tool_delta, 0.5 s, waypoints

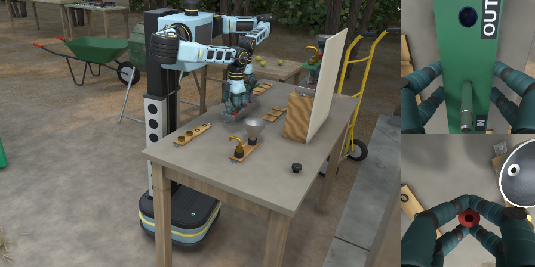R 148 505 1203, 1 100 0, 56 0 -83, 0, tips 19 -2 130, 19 5 130, -19 5 130, -19 -2 130. L 224 521 1518, 0 100 -1, -84 1 54, 50, tips 19 33 130, 19 -34 131, -19 -34 131, -19 33 131. Base. Camera 1481, 1 46 89, 100 -3 0

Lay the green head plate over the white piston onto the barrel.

R500500500500500500501t500507496i500489495m500490495r500510494 L499500502500500499485t500484496i499526491m500526490r500475491
